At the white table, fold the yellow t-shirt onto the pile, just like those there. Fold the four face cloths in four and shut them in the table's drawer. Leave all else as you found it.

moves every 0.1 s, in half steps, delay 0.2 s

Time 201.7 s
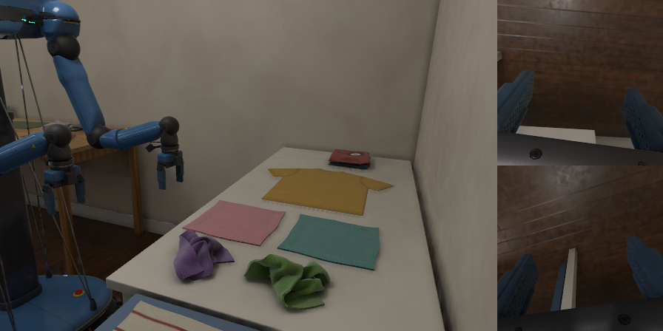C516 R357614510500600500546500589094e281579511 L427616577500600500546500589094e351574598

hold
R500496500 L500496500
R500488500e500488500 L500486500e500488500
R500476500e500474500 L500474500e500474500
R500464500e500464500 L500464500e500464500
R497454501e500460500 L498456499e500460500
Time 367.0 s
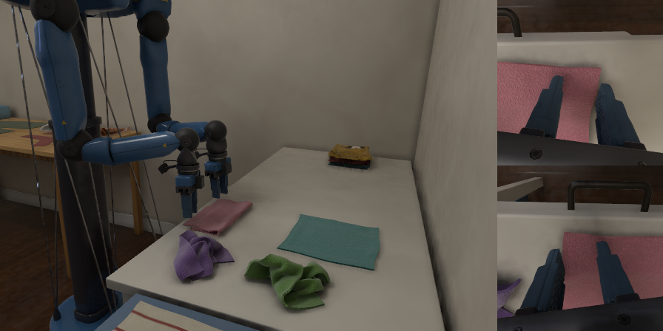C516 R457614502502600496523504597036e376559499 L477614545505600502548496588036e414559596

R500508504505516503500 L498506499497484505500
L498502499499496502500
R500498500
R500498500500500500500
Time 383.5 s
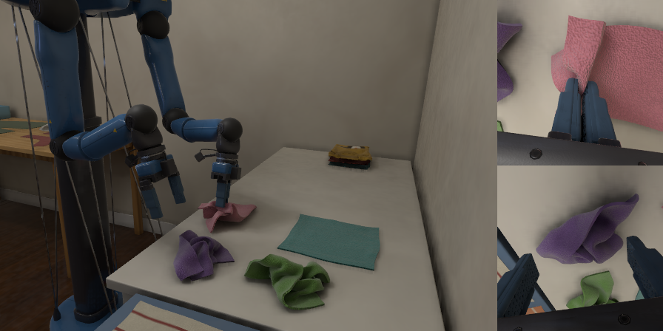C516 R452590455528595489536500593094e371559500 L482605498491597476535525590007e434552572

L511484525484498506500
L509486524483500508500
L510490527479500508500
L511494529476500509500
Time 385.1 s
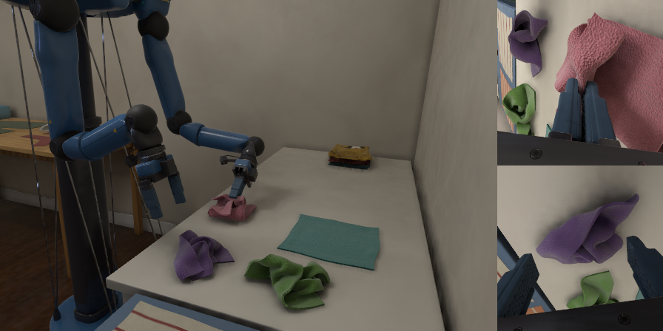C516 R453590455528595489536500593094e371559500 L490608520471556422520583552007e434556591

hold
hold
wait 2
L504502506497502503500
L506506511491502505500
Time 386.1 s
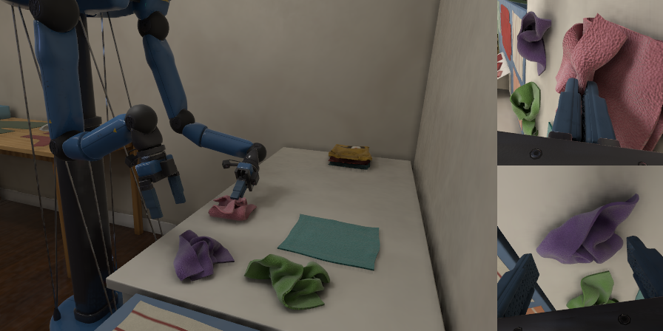C516 R453590455528595489536500593094e371559500 L491609523468548419517588545007e438555592

hold
L501498503502500501512
L506496516507500499500
L512492527511500494500
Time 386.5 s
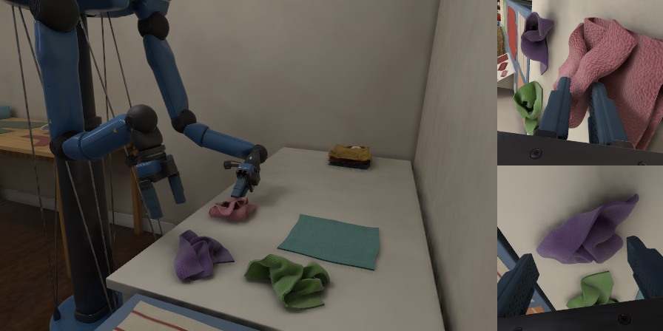C516 R452590455528595489536500593094e371559500 L491609523468547418517588544027e438555592

L513492535514500493500
L513492535516500494503
L513492535515500496500
L512492532514500493500
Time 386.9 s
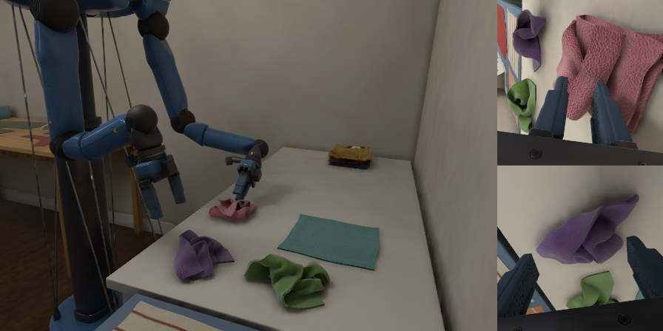C516 R453590455528595489536500593094e371559500 L494608530470556423520583552030e436555593

L502486521518498489500
L491478509525496483505
L488474503528494482500
L488474501528494482500
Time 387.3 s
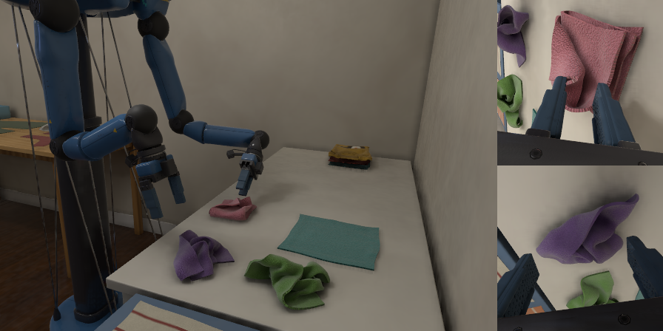C516 R453590455528595489536500593094e371559500 L495605535475568431525574563035e431557594

L490474502526496481500
L491474505526494481505
L491474505526494481500
L489474504525496483500
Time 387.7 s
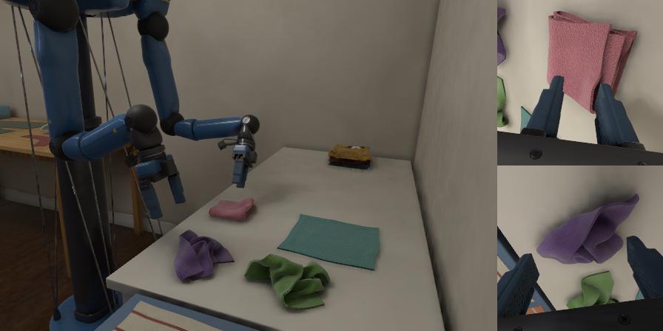C516 R452590455528595489536500593094e371559500 L493599536489584446531554578040e424558594

L492484503516496490500
L497496501
L500500500
hold
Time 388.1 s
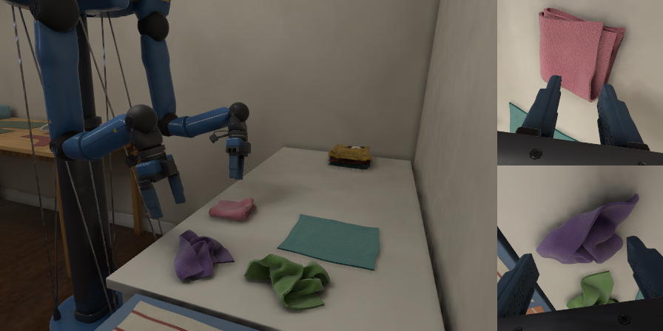C516 R452590455528595489536500593094e371559500 L491595537500591459533538586040e421558594

hold
B505500500
B512500500
B520500499
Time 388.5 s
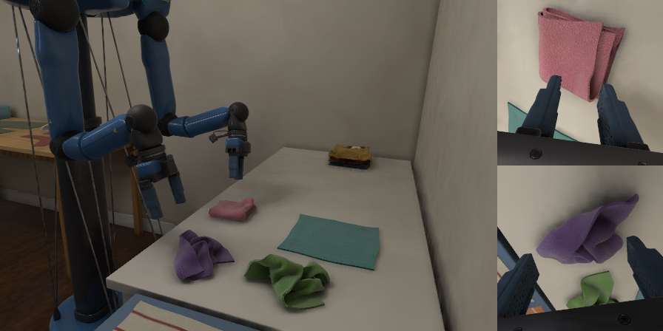C516 R453590455528595489536500593094e371559499 L491595537499591459532539586040e422558594

B526500499
B531499499
B534499499
B533500498
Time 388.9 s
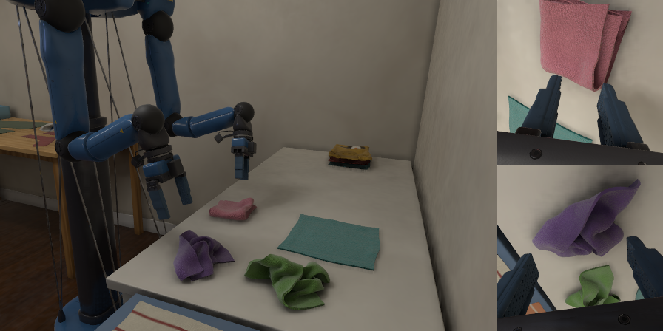C516 R461589452528595489536500593094e381559496 L500595533499591459533539586040e432558590

B530500498
B525499499
B519499500
B512500500
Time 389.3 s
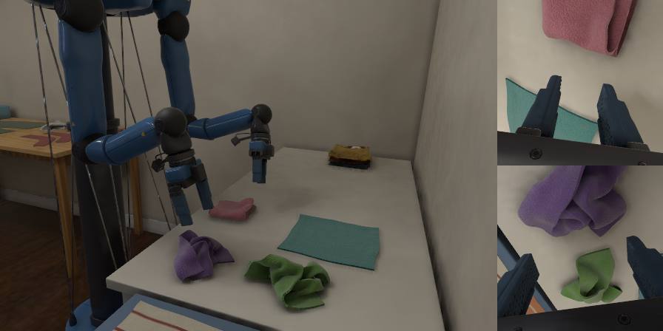C516 R473590446528595489537500593094e391559492 L512595528499591459533539586040e443558586

hold
hold
R498498504500498500495 L497498503501502498500 B500500500
R512500508499488502500 L504500500504512495500
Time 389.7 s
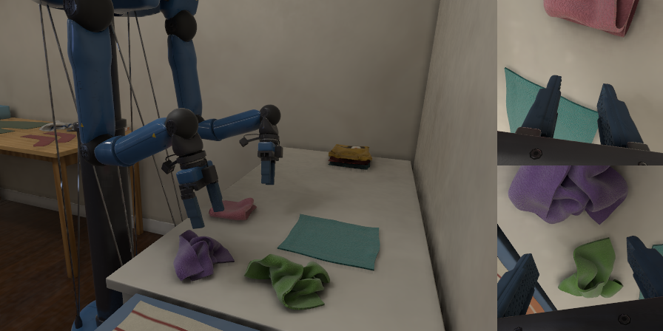C516 R479590444528595489537500593094e397559489 L518595525499591459533539586040e448558584

R527504513496476505491 L516502494505524494500
R534508513495472506500 L523504493508528493500
R534506513497470505495 L522506495509528491500
R532504517497470505500 L518504495509530491500
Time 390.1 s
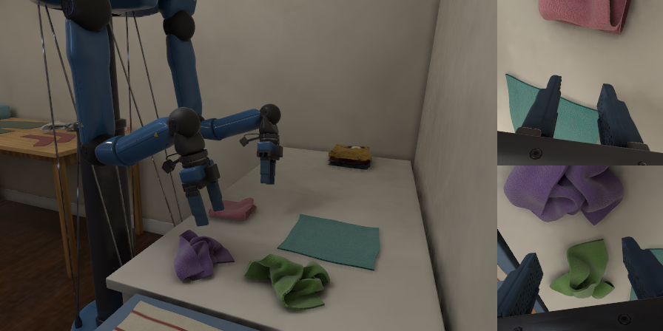C516 R482590446527596490525503597085e400559487 L519595525497593462545535582040e452558581

R529502518496472505495 L515502496509530491500
R528504515496472505500 L517500497507528490500
R531504514496470505495 L518502495508528493500
R531504514496470505500 L520504494508530493500
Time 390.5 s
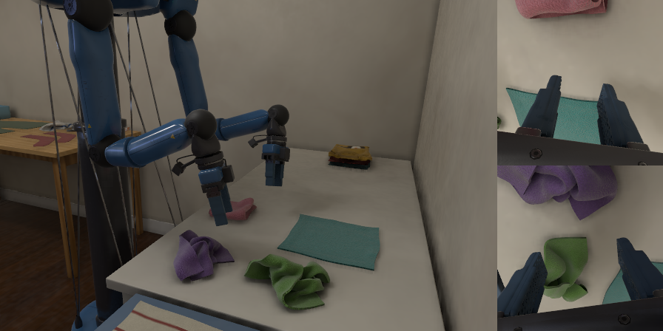C516 R489591450525597493503506600075e406559485 L524596524496595469565526572040e457556578

R531506514495472506495 L520504496509530491500
R530506516497472507500 L520502496509528491500
R530504516497472505496 L518502495509528491500
R531502514497472503500 L518502495507528490500
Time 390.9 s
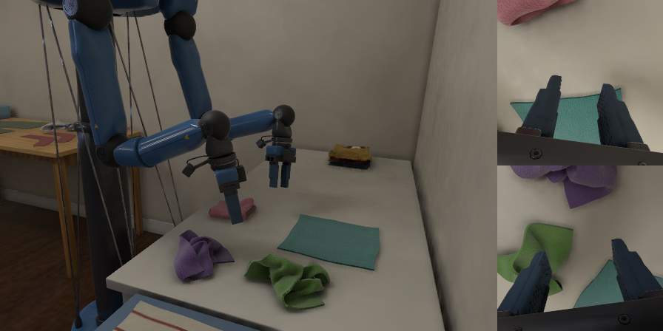C516 R496593453521598495480510597065e413558483 L528597523496597476581517556040e462555575

R530504516496470505495 L518502495507528490497
R530506516496470505500 L520502496508528493500
R531504514496472505495 L520502496508530493500
R531504514497472505500 L520502496509530491500
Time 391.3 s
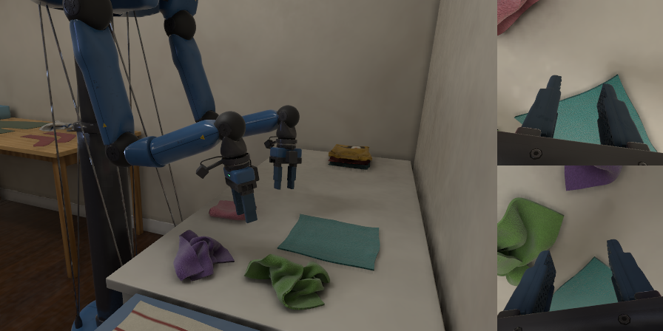C516 R503594457518598497458511590056e419557482 L532598522499598483592508538040e466553572

R531504514497472505495 L520504496509528491500
R529504513496472505500 L520502494507528490500
R529504513496470505496 L518502495507528490500
R531504514496470505500 L520502496509528491500
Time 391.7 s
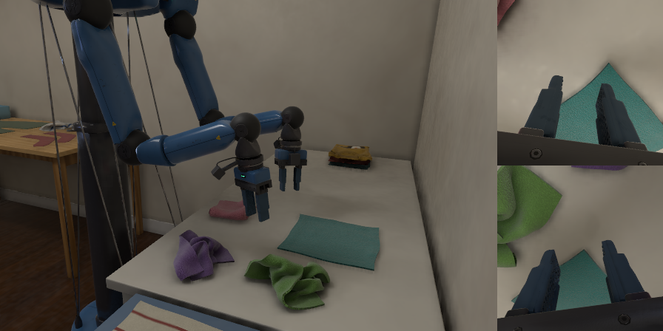C516 R510595460515599498439511578046e427555481 L537598521501599489599500516037e469551569

R530504516496472505495 L520502494509530491500
R529504513495472506500 L520502494508530493500
R531510514497472507500 L520508496508528493500
R535540516498472508500 L521532492507526499500
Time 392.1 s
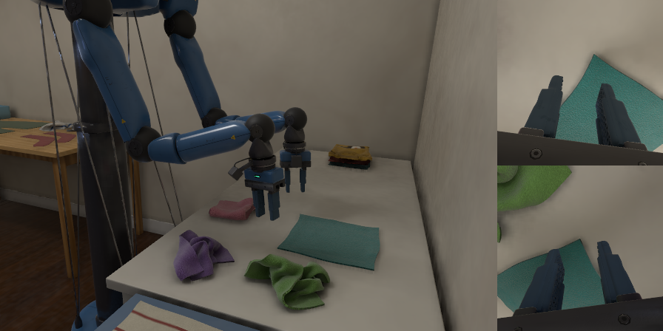C516 R517596463511599497422511562037e434552481 L541599519506600494600493493037e472549566

R539570516502474510500 L524560491506526507500
R540580514504476511500 L526570492504524511500
R541576512504478511500 L524568491504522511500
R527550508502486505500 L514544493504516506500
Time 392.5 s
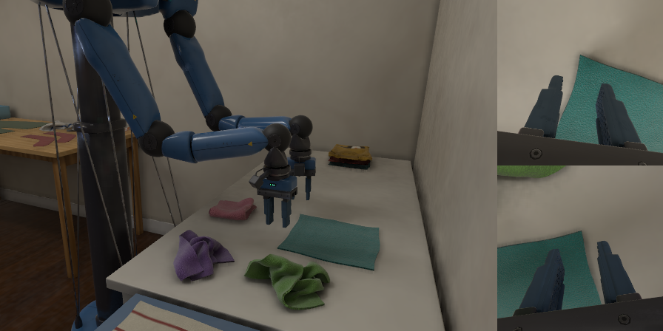C516 R525607466504600499410504544037e445546480 L546608518504600498596496472037e479545562

R507518503502494501500
R497500501 L497498501
hold
hold
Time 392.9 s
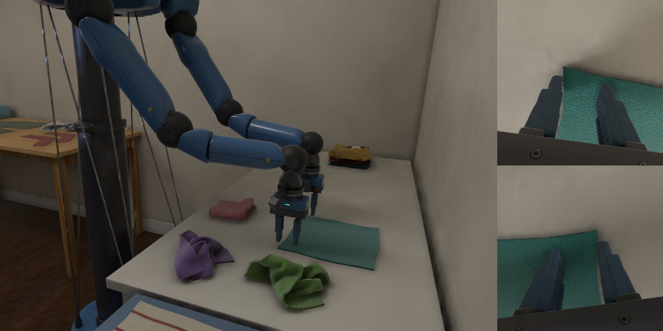C516 R529617468500600501407499536037e452542480 L550616517499600500593501464037e483541559

hold
R503508499 L503508497
R508522497 L507522494
R511528496 L510528493
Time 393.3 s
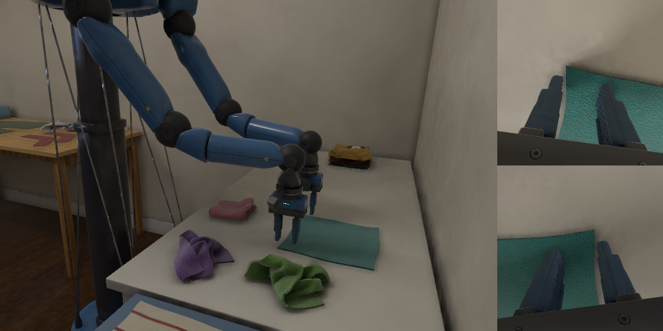C516 R529616468500600501407500536037e452542480 L549616517500600500593500464037e484541559

R505520498 L507518494
R501510498
R498510499
hold
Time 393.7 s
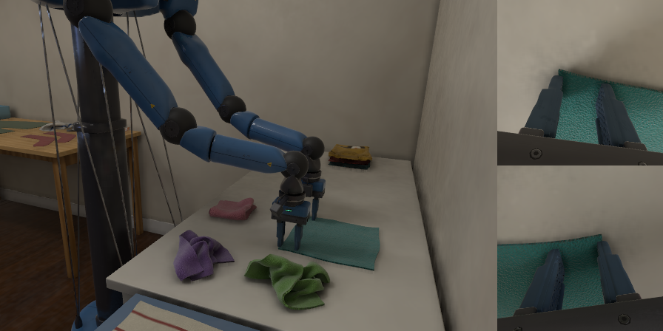C516 R531620467500600501407500536037e455539479 L551620516500600500593500464037e487538557

hold
R498508499499500502490 L498506499499500502490
R498508499499500502490 L497508501
R498508499500500500490
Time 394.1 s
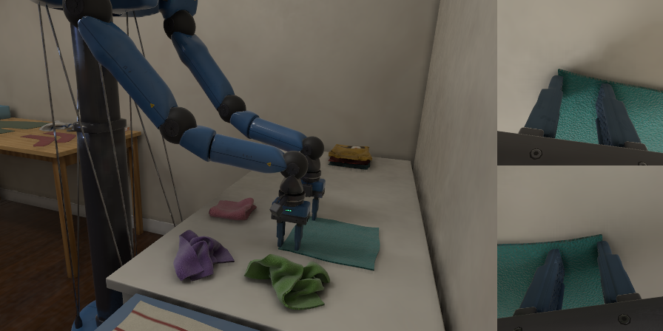C516 R531620467501600500407500536037e455539479 L551620516500600500593500464037e487538557

hold
hold
R497510501
R497510501501500503492 L499506502502500501491
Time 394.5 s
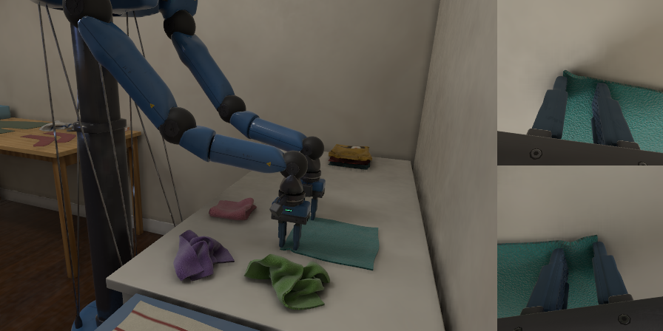C516 R531620467501600500407501536028e455540479 L551620516500600499593500464028e487538557

R497508501
L500508500
hold
hold
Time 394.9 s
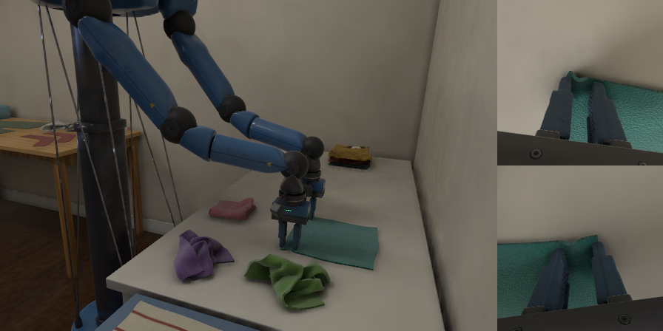C516 R531620467501600500407500536022e455539479 L551620516500600500593500464020e487537557

hold
R497508501499500502490 L497506501500500500490
L497506501500500500490
R496510500 L499508502499500502490
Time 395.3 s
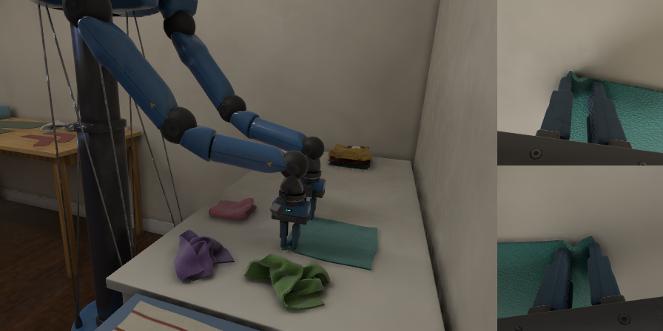C516 R531620467501600500407500536012e455539479 L551620516500600500593500464020e487538557

hold
R496508500
hold
R496510498502500501494 L499506502502500501494
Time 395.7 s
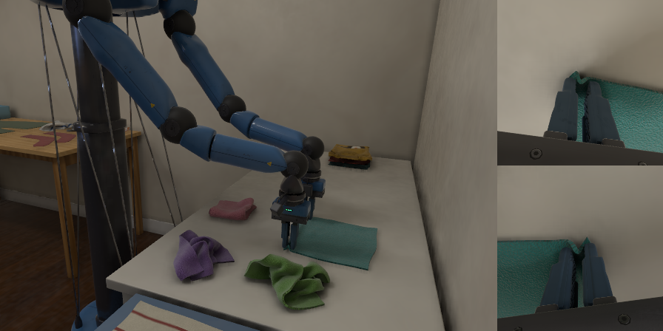C516 R531620467501600500407501536012e455539479 L551620516500600499593500464012e487538557

R496510500502500501494 L499506502502500501494
R496508500499500502494 L499508502500500500495
L499508502500500500495
R496510498 L499506502500500500495
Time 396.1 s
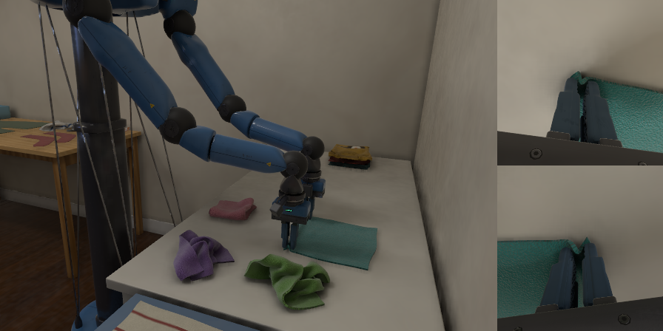C516 R531620467501600500407501535007e455540479 L551620515500600499593500464009e487538557

hold
hold
R496508498499502502490
L499508502
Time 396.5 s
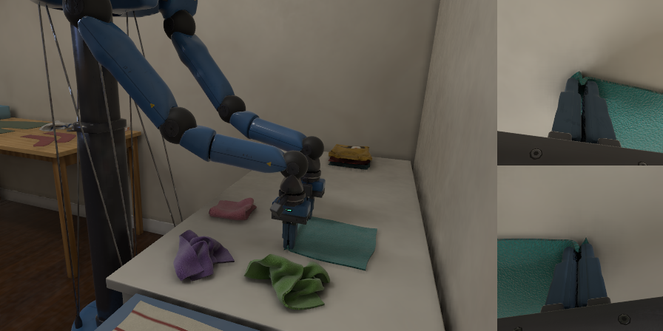C516 R531620467501600500406501535006e455540479 L551620515500600499593500464007e487538557

R496510498
hold
L499506502
R496508498
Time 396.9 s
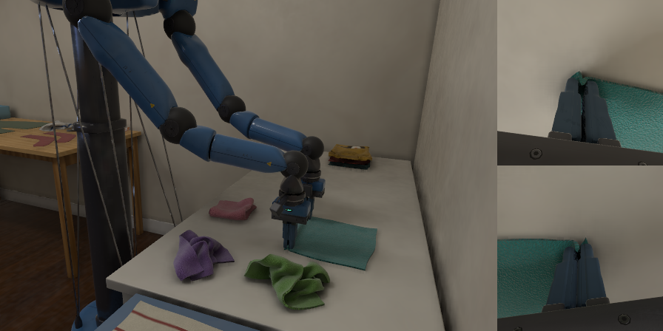C516 R531620467501600500407501536005e455540479 L551620515500600499593499464007e487538557

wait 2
R499494497498500499500 L499492502501500498500
R500478496497500497500 L501476503500500496500
R502468496498500495500 L501466503500500496500
R503460497498498495500 L500462504499500493500
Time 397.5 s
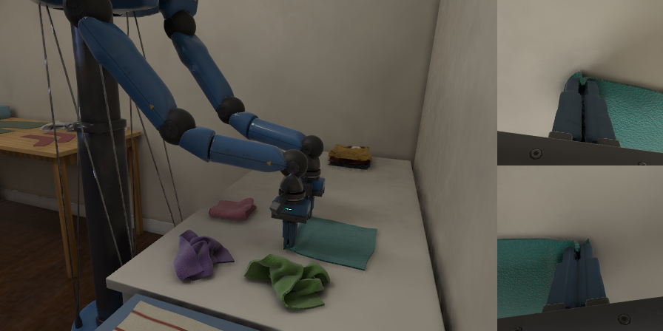C516 R531618467502600499407502536005e453541480 L551618515502600499593498464007e484540558

R504450495496498494500 L504450502498500490500
R509442495494500489500 L507442499496500489500
R509438495494500489500 L511438496496500489500
R509436495494500489500 L512438497497500488500
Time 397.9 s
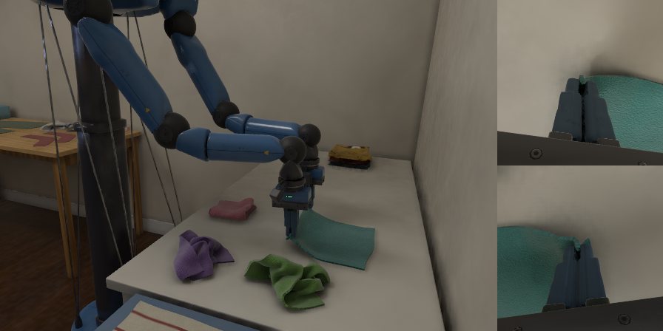C516 R532609466507600498407507535005e450543480 L551608515507600497593492464007e481543560

R511438494494500489500 L512436497497500488500
R509438495494500489500 L508438497496500489500
R505436498493500486500 L504436500495500487500
R501436498492500483500 L502436501495500482500
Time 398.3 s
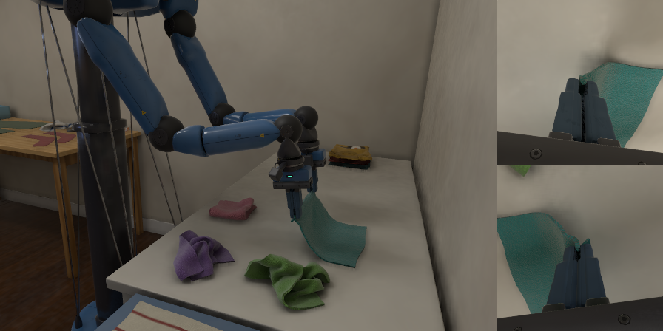C516 R535595465516598494408517535004e447545481 L554594514516598494592483464007e478545562

R498438499493500481500 L499438502493500481500
R500438500493500481500 L499438502493500481500
R500438500492500483500 L502436501495498482500
R496438498492500483500 L499440502494498484500
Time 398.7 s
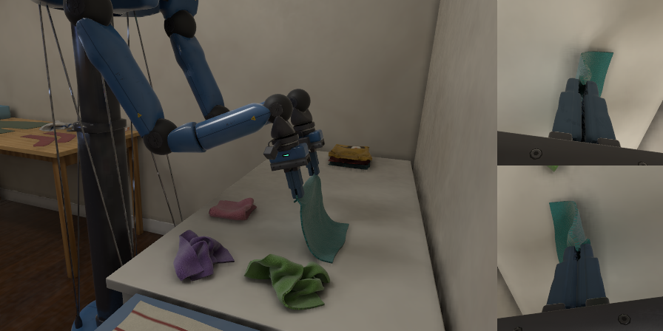C516 R535579465531595489412533533004e442548482 L554579514531594488588467466007e473548564

R480450506493500486500 L481450509493500486500
R462462516495502487500 L462462516495500487500
R452466518495502487500 L451466519497500488500
R450468519494500489500 L451468521497500488500
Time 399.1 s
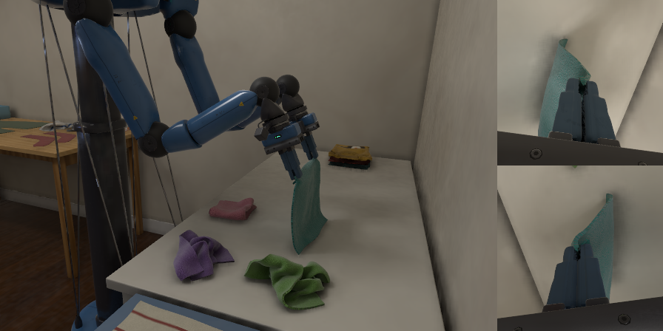C516 R531568467541590484416544532004e436551484 L550567516541590484584456468006e468551567

R450482517 L451482519
R452496518497500497500 L453496520499500497500
R454502518 L453502520501500498500
R452502518 L453504520501500498500
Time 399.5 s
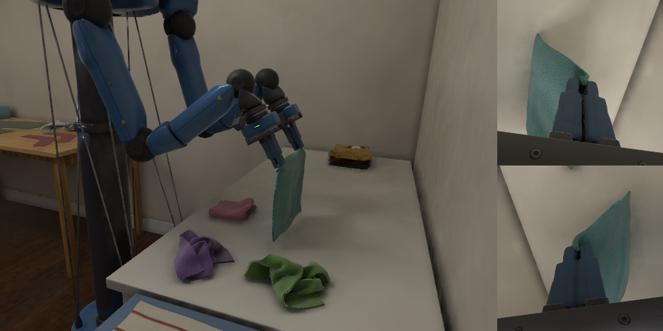C516 R520563471547587482419550531004e425555486 L539562520547587482581450469006e459555572

R450502517499500497500 L451502519
R450502519 L451502519
R451502519 L451502519501498498500
R452502518498500499500 L451502519
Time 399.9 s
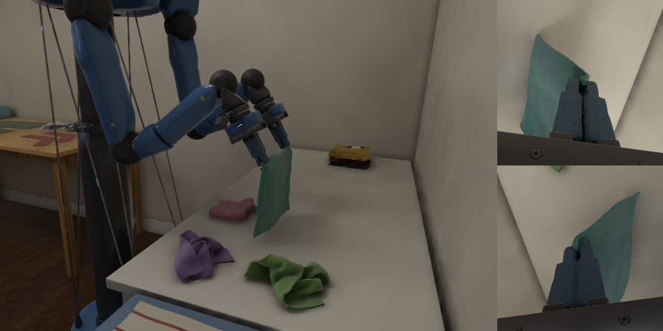C516 R509563475548586482420552531004e415558488 L529563524548586481580449469006e451558578

R452502518 L453502520501500498500
R455502517 L456502519
R472502509498500499500 L473502512500500500500
R490502502 L491502505500500500500
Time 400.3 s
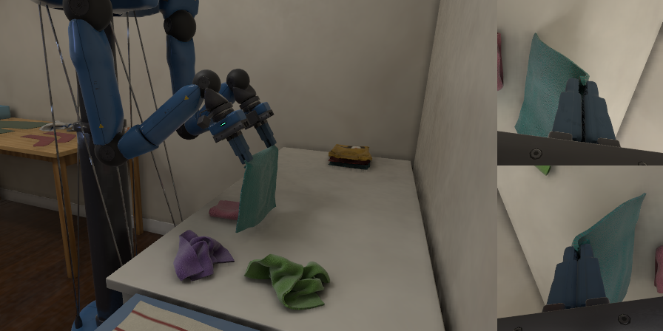C516 R499563479549585481420552530004e405559488 L518563528549585482579448469006e442559584

hold
hold
hold
L500502500
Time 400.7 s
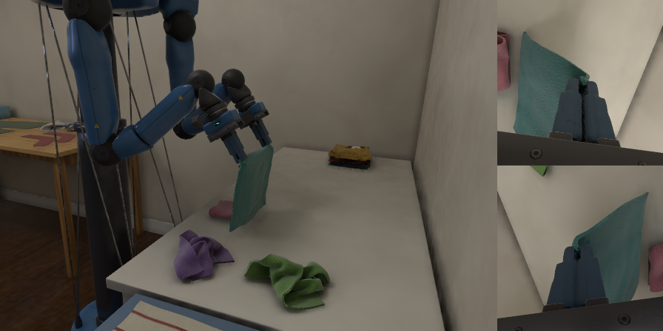C516 R498563480549585481421553530004e403559488 L517563529549585481579447469006e441559585

hold
hold
hold
hold
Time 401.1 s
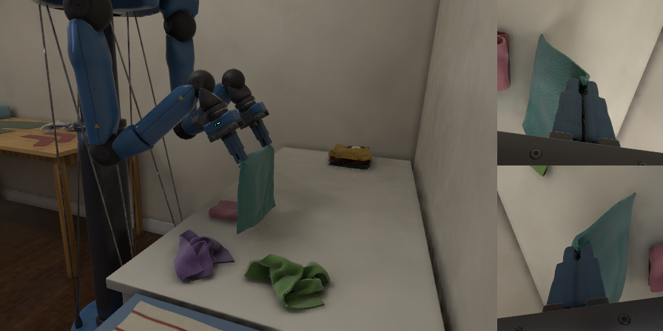C516 R498563480549585481421553530004e403559488 L517563529549585481579447469006e441559585

hold
hold
hold
hold
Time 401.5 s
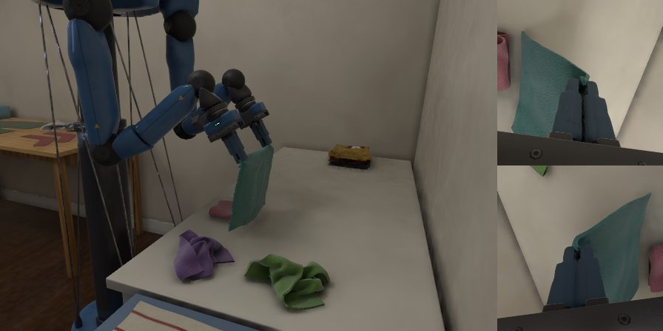C516 R498563480549585481421553530004e403559488 L517563529549585481579447469006e441559585

hold
hold
hold
hold
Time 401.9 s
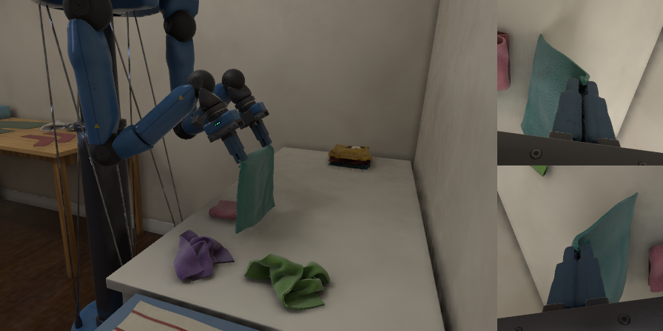C516 R498563480549585481421553530004e403559488 L517563529549585481579447469006e441559585

hold
hold
hold
hold
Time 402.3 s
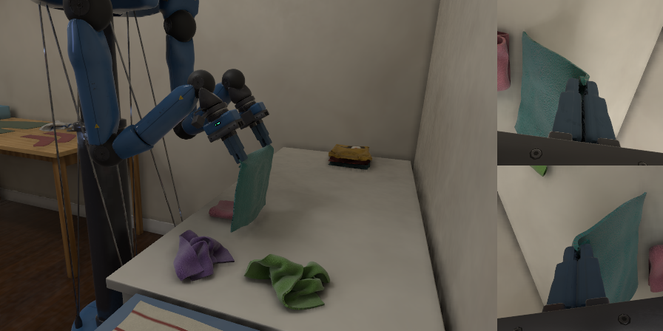C516 R498563480549585481421553530004e403559488 L517563529549585481579447469006e441559585

hold
hold
hold
hold
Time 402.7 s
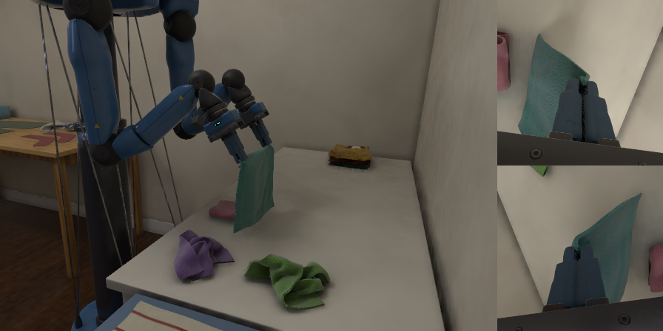C516 R498563480549585481421553530004e403559488 L517563529549585481579447469006e441559585

hold
hold
hold
hold
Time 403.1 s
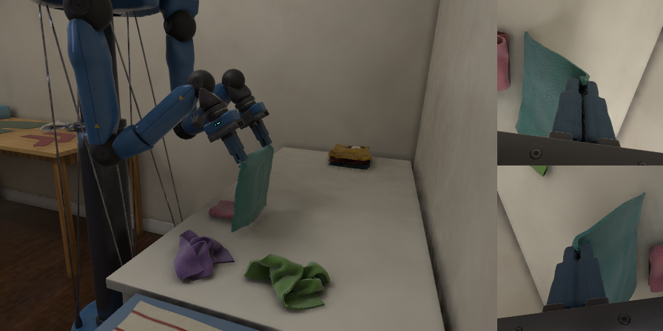C516 R498563480549585481421553530004e403559488 L517563529549585481579447469006e441559585

hold
hold
hold
hold
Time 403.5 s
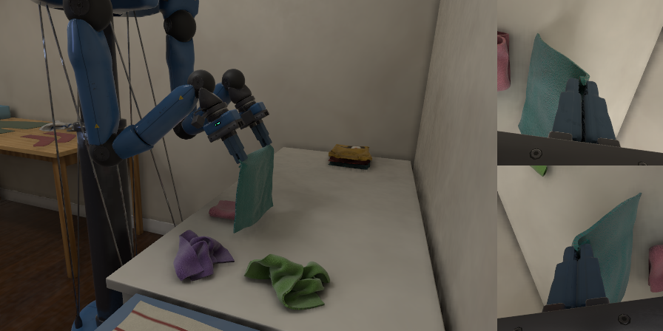C516 R498563480549585481421553530004e403559488 L517563529549585481579447469006e441559585

hold
hold
hold
hold
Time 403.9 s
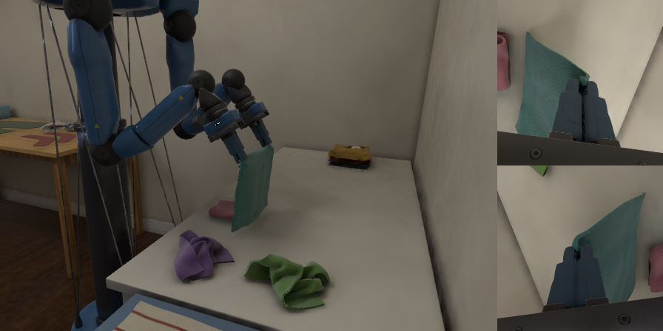C516 R498563480549585481421553530004e403559488 L517563529549585481579447469006e441559585

hold
hold
hold
hold
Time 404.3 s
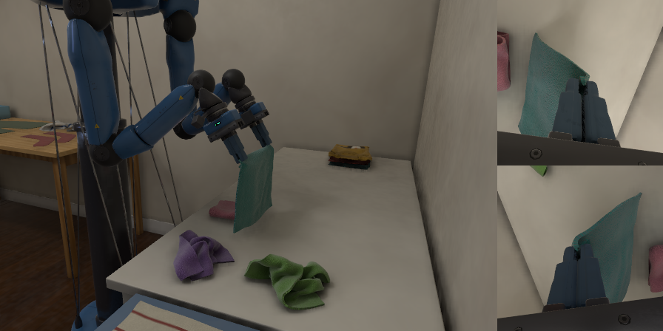C516 R498563480549585481421553530004e403559488 L517563529549585481579447469006e441559585

hold
hold
hold
hold
